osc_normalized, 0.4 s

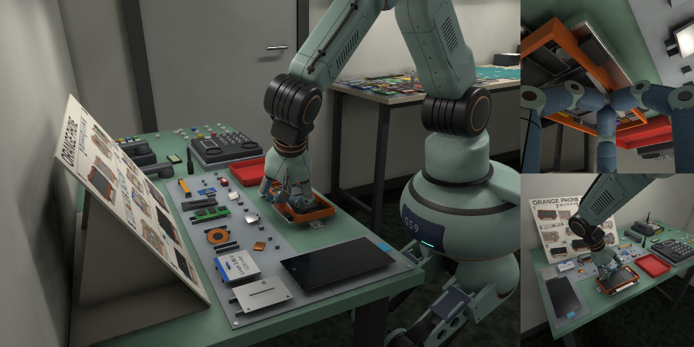R 426 9 29, -12 -39 -91, 51 -81 28, 6, tips 0 -11 132, 10 6 132, -9 5 132. Base. Camera 739 673 394, -34 -86 -38, -92 38 -4

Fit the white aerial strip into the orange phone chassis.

[0.003, 0.000, 0.015, -0.065, -0.172, 0.077, 0.96, 0.000, 0.000, 0.000, -0.001, 0.000, -0.006, 0.000, 0.000, 0.000, 0.000, 0.000, 0.000]
